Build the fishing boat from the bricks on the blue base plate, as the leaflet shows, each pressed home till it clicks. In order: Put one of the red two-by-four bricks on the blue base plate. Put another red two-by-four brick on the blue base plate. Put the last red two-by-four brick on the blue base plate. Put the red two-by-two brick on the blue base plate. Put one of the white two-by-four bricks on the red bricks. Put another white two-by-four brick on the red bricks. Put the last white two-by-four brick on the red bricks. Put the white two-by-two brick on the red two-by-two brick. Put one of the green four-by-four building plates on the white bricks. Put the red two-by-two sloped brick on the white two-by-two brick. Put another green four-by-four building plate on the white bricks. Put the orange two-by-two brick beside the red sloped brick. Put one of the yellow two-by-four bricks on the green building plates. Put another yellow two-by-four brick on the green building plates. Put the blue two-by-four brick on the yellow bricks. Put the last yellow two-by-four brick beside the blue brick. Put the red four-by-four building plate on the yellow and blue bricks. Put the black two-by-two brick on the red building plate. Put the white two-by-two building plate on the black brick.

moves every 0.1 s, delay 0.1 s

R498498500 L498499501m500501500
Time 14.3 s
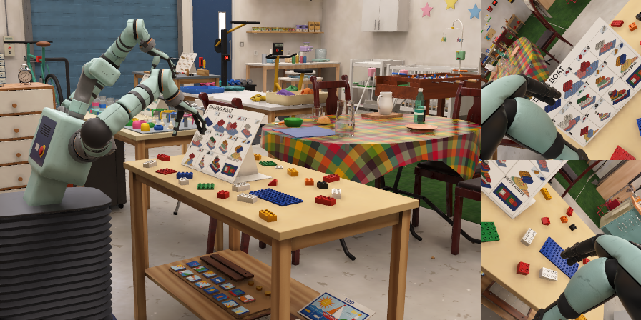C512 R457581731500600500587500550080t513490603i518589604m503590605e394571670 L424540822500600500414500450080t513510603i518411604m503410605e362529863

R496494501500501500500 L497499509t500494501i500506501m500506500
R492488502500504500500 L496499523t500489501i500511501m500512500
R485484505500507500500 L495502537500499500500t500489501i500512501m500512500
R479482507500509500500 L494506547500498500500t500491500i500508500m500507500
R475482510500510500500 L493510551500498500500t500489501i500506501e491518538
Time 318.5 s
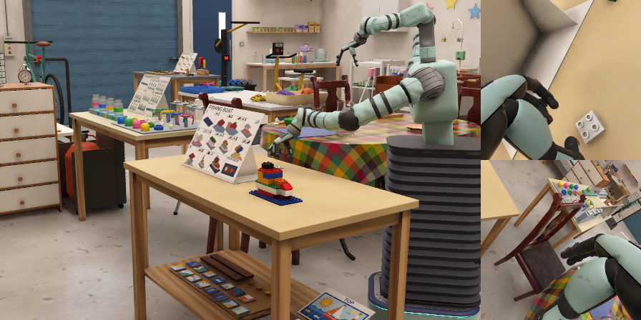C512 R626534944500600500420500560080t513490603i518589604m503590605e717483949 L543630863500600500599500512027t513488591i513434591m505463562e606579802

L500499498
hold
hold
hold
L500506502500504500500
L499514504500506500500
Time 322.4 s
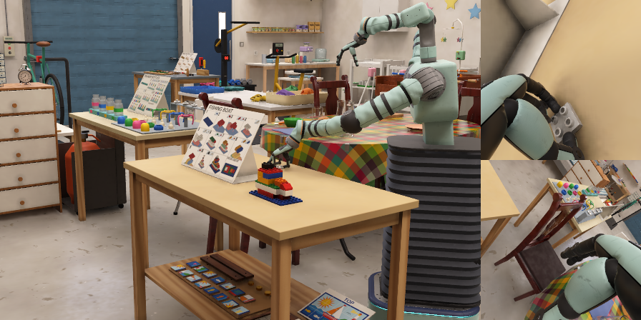C512 R626534944500600500420500560080t513490603i518589604m503590605e717483949 L542643864500600500600500506017t513483590i514443591m505463556e609582807

L501490499
L501484499
L502475497e494491491
L503470486501499500500
L504472468501497500500
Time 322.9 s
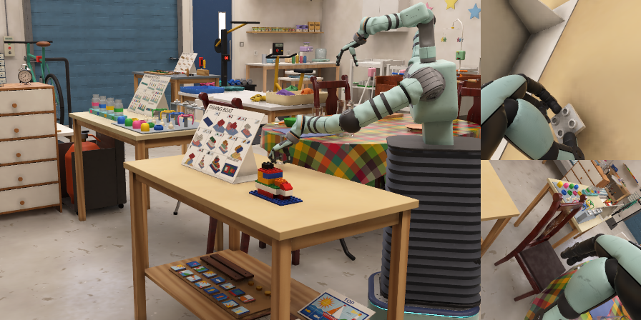C512 R626534944500600500420500560080t513490603i518589604m503590605e717484949 L542636864500600500600500506017t514483591i514443592m505463555e607580803

L505476455500495500500
L506479449500493499500
L505481447500492499500e503495457
L503482448499492500500
L500483448499493499500
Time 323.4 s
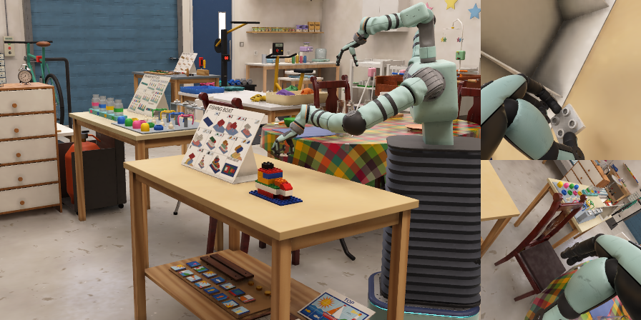C512 R626534944500600500420500560080t513490603i518589604m503590605e717483949 L544624844499600501599500515017t514483591i514443592m505463555e607579780

L498483448500492499500
L495483447500492500500
L493484447499492500500
L491485448499492499500
L489486449500492499500e507484476
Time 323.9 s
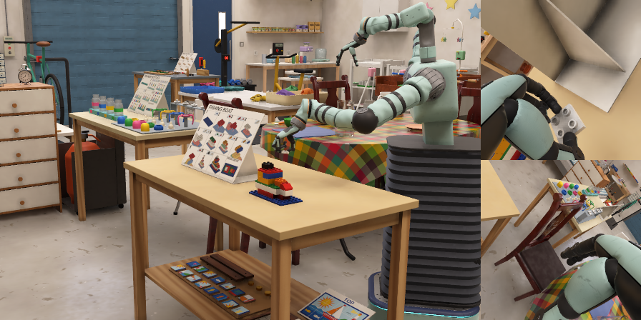C512 R626534944500600500420500560080t513490603i518589604m503590605e717483949 L543615813499600501595501530017t514483591i514443592m505463555e612574760

L488487449500492500500
L486488449499493500500
L484490449499493500500
L483492450500492500500
L483493451500492500500
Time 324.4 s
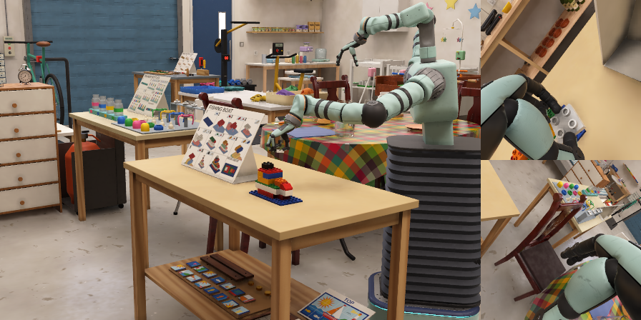C512 R626534944500600500420500560080t513490603i518589604m503590605e717483949 L536609787500600500591500542017t514483591i514443592m505463555e616567749

L483494451499492501500
L485498457499494501500
L488504466499496501500
L492505478
L497502491
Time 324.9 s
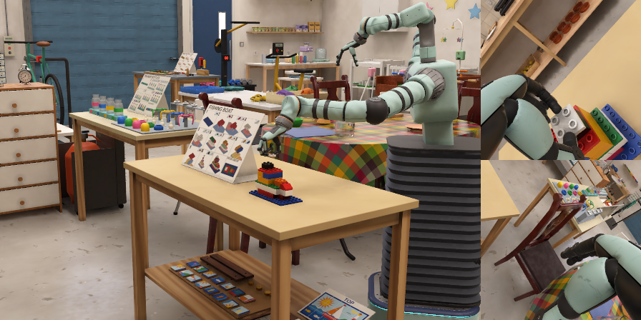C512 R626534943500600500420500560080t513490603i518589604m503590605e717483949 L526608760500600500584500554017t514483591i514443592m505463555e616564747

hold
hold
hold
hold
hold
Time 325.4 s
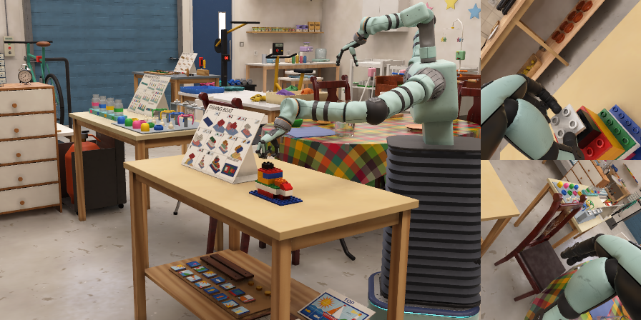C512 R626534943500600500420500560080t513490603i518589604m503590605e717483949 L525609757500600500584500555017t514483591i514443592m505463555e616564748

L502498502
hold
hold
hold
L500500500506500499500
L500503499512499499500
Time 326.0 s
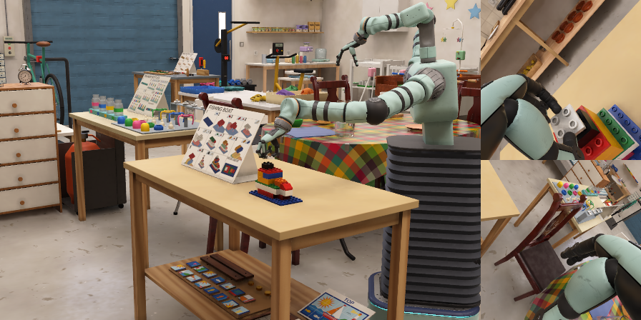C512 R626534943500600500420500560080t513490603i518589604m503590605e717483949 L525609758500600501584500555017t514483591i514443592m505463555e616564747

L500504498513499499500
L500503497512499499500
L500501499508499500500
L501500500
hold
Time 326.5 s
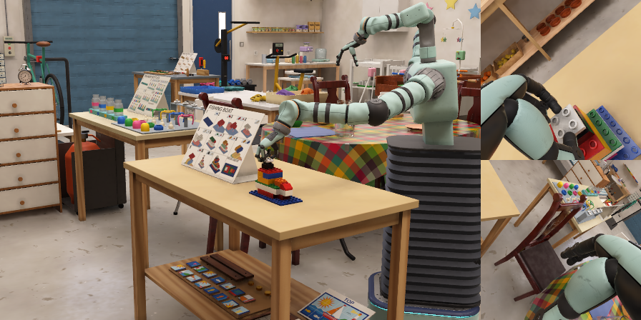C512 R626534943500600500420500560080t513490603i518589604m503590605e717483949 L524611757501598520583488555017t514483591i514443592m505463555e617565747

hold
hold
L501500501
L501501501
L501502500
L502501500
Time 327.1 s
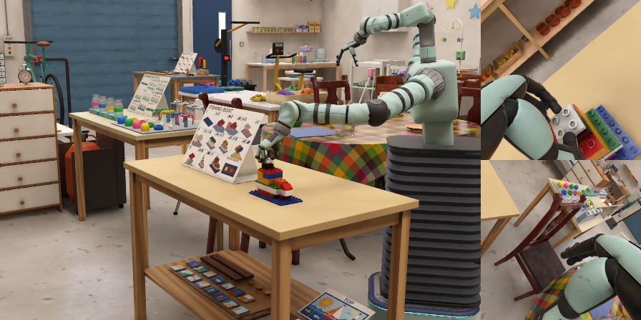C512 R626534943500600500420500560080t513490603i518589604m503590605e717483949 L524612757501598520583488555017t514483591i514443592m505463555e617566747

hold
L501500500
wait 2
Li501502499
L501499501501500500500t500501500i500501500
Li500499500
Lt500502500i500498500
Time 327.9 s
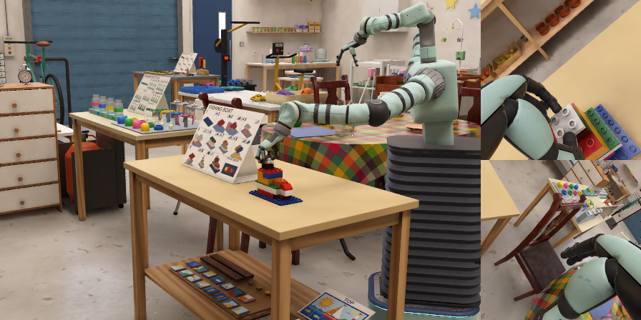C512 R626534943500600500420500560080t513490603i518589604m503590605e717483949 L524613757501598521583487555017t514483591i514443592m505463555e617566747

Lt500503500i500497500
L501497500t500504500i500497500
L501493500t499508502i498490500m500500503
L501489500t499506502i498490500m500500505
L501486501t499503500m500500505
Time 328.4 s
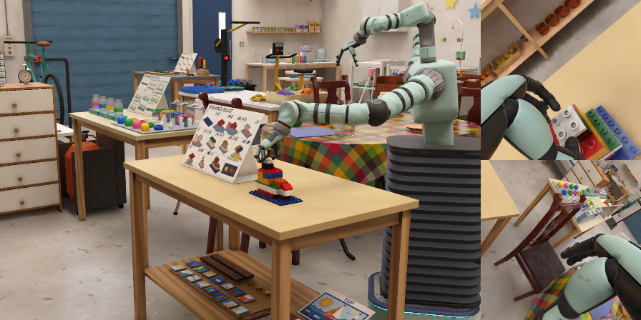C512 R626534943500600500420500560080t513490603i518589604m503590605e717483949 L524612757501598521583487555025t514488591i514438592m505463556e617565747

L502484501499500500500t499500499m500500504
L501484501494500500500t500499499
L501487501489499501500m500500502
L501489502487499501500
L501490502488500500500
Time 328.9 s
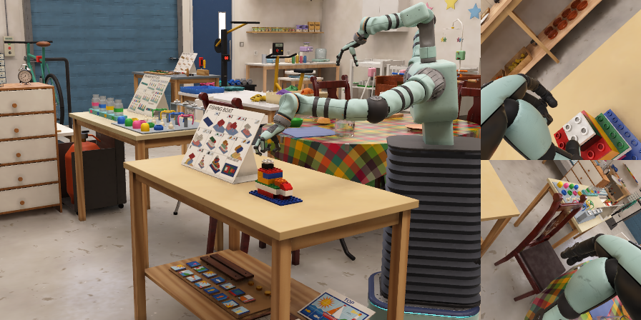C512 R626534943500600500420500560080t513490603i518589604m503590605e717483949 L524605757500599510582494556031t513491591i513430592m505463562e616563747

L501494502492500500500
L502497501
hold
hold
hold
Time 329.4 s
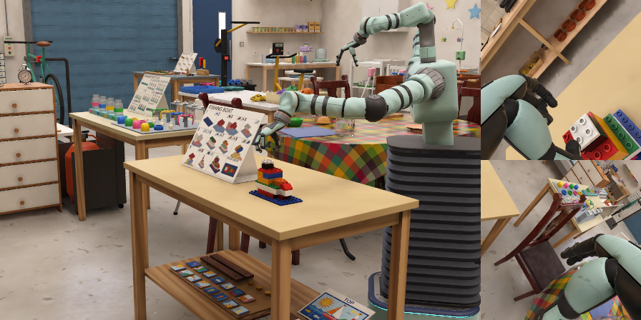C512 R626534943500600500420500560080t513490603i518589604m503590605e717483949 L524603758500600501582500557031t513491591i513430592m505463562e615562748

hold
Lt504498501i500497501m500500501
Lt524486503i501485504m500501513
Lt541468497i504467501m498476538
Lt542452485i507458492m498431537
Lt523443473i508468489m499414512
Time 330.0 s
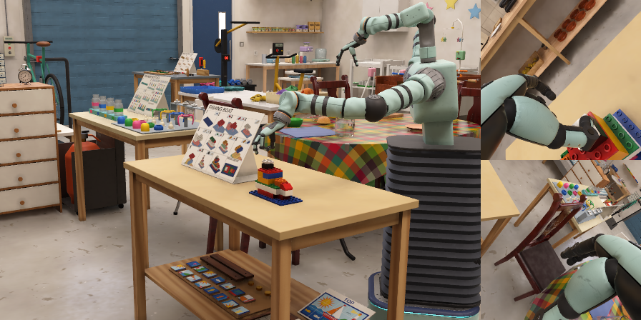C512 R626534943500600500420500560080t513490603i518589604m503590605e717483949 L524603758500600501582499557029t544473594i514407596m504456590e615562748

Lt497449472i507483489m501434489
Lt489468480i504493493
Lt491487491i501499500m500493494
Lt496503504i495519516m499517510
Lt493517512i491546525m499558512
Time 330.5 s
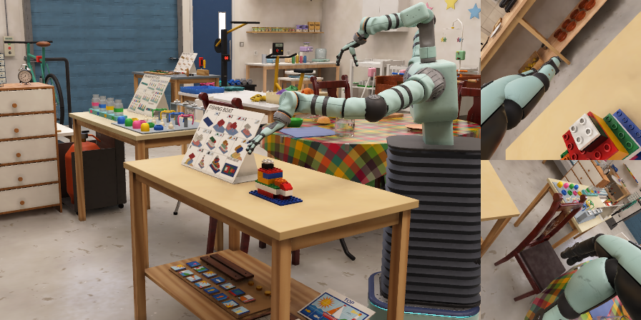C512 R626534943500600500420500560080t513490603i518589604m503590605e717483949 L524603758500600501582499557024t553416562i522381584m504377591e615562748

Lt483529512i493567519m501581484
Lt473536503i497557507m502565462
Lt474532495m502530461
Lt483520494
Lt491510497m501501493
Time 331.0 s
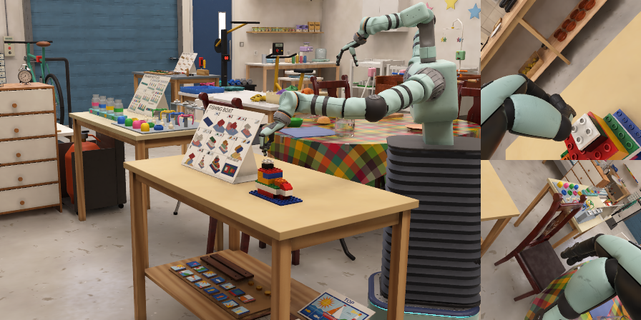C512 R626534943500600500420500560080t513490603i518589604m503590605e717483949 L524603758500600501582499557000t525455571i514454606m505463566e615562748

Lt498503498i500502499
L502501500t497503498i500504499m500500499
L503507500
L503509500e501501499
L502508500
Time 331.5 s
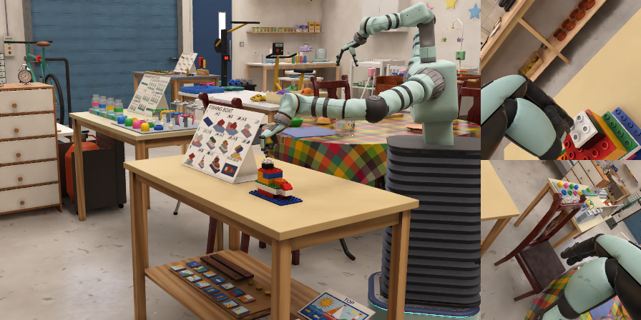C512 R626534943500600500420500560080t513490603i518589604m503590605e717483949 L525606758500600501582499557000t518462567i514459605m505463563e616562748

L502506500
L502507500499500500500
L501509501
L501513501500500500500
L501513500
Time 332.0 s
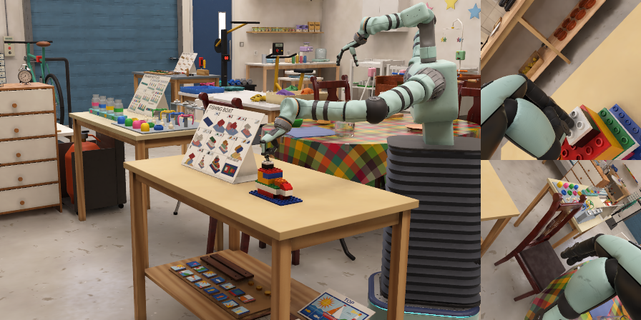C512 R626534944500600500420500560080t513490603i518589604m503590605e717484949 L525609757499600500582501557000t517463567i515461604m505463563e616563748

hold
L501513500
hold
Li500498501
hold
hold
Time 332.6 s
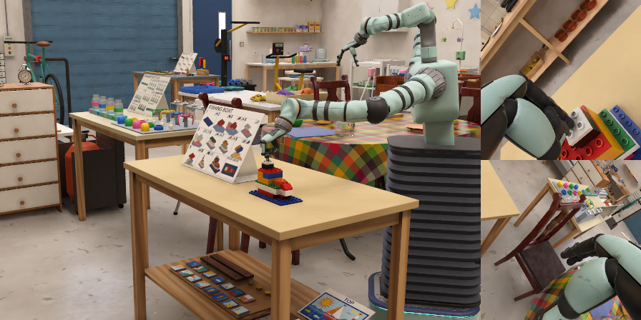C512 R626534944500600500420500560080t513490603i518589604m503590605e717483949 L525609757498600500582501557000t517463567i515461604m505463563e616564748

L501510501i499497501
L501508501
L501505500i499497501
L501502500
L501500500
L502496501
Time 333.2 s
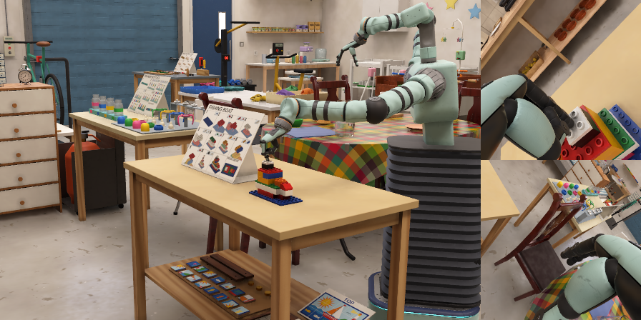C512 R626534944500600500420500560080t513490603i518589604m503590605e717484949 L525609757500600500582500557000t517463567i515460604m505463563e616564748

L505486502
L510474504i500499500
L522466510500503500500i500501500
L532463515500507500500i500502500
L536463518500511500500
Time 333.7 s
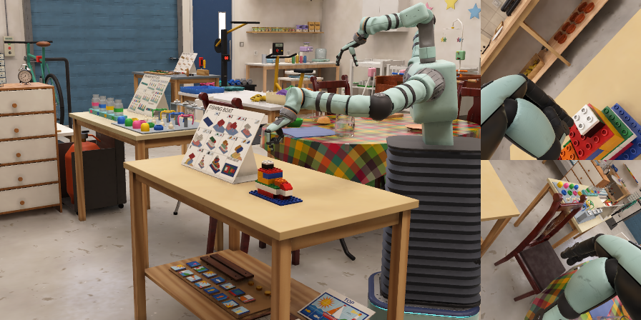C512 R625534943500600500420500560080t513490603i518589604m503590605e717484949 L532598761499600500584501554000t517463567i514458605m505463563e619560743

L536462518500513499500
L537463518501515498500
L537463518501515498500
L536462518500515499500
L536462518500516499500
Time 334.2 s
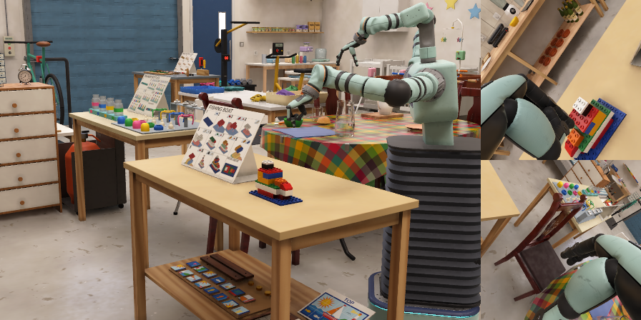C512 R626534943500600500420500560080t513490603i518589604m503590605e717484949 L551578771499600499595501531000t517463567i515461604m505463563e630547731

L537462518501516499500
L537461518501515499500
L537461517501515499500
L537461518501516499500
L536462518500516499500
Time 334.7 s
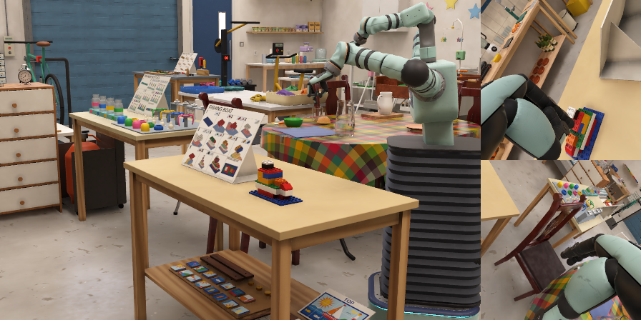C512 R626534943500600500420500560080t513490603i518589604m503590605e717484949 L571558780499600500600501502000t517463567i515461604m505463563e642530726

L537462518500515499500
L537463518501512499500
L535464517501509499500
L531469514
L524477511500502499500
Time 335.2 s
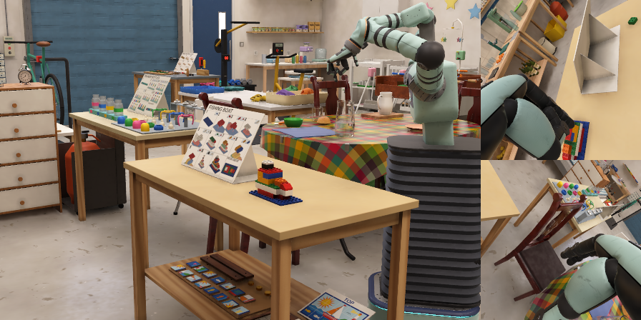C512 R626534944500600500420500560080t513490603i518589604m503590605e717484949 L590539790499600500598501481000t517463567i515461604m505463563e654516726

L513487506
L505495502
hold
hold
hold
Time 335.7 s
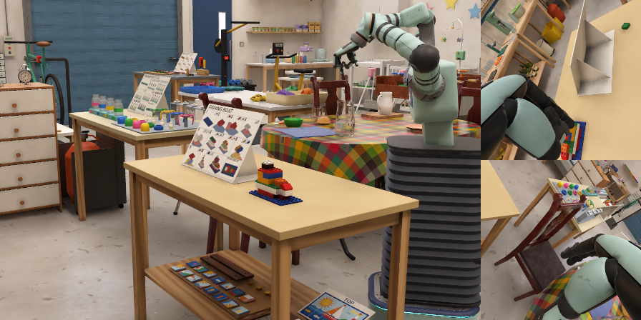C512 R625534943500600500420500560080t513490603i518589604m503590605e717484949 L594535792500600500598500480000t517463567i515461604m505463563e650519726

L501498500
Lt500500502i499496501
Lt500501515i499484504m500500510
Lt498516532i499468504m499489528
Lt496539534i502458501m498463540
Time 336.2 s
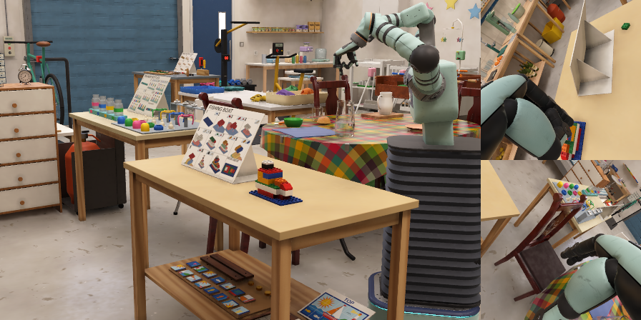C512 R626534944500600500420500560080t513490603i518589604m503590605e717484949 L594535792500600500598500480000t517463576i514453606m505464568e650519726

Lt496543522i503464497m499451532
Lt498534506i503478496m500463515
Li503489497m500479501
Lt500507498m500490499
hold
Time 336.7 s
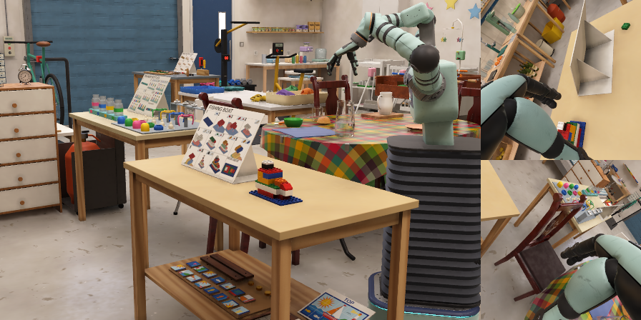C512 R626534944500600500420500560080t513490603i518589604m503590605e717484949 L594534792500600500598500480080t513508604i517412605m504417606e650519726

Li500499500
hold
hold
hold
hold
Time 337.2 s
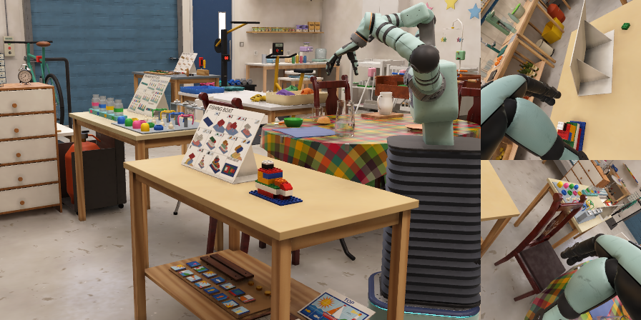C512 R626534944500600500420500560080t513490603i518589604m503590605e717484949 L594534792500600500598500480080t513511603i518411604m504411605e650519726

hold
hold
hold
hold
hold
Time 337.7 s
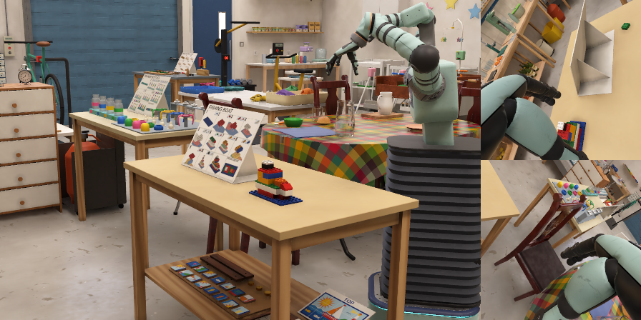C512 R626534944500600500420500560080t513490603i518589604m503590605e717484949 L594534792500600500598500480080t513511603i518411604m504411605e650519726

done
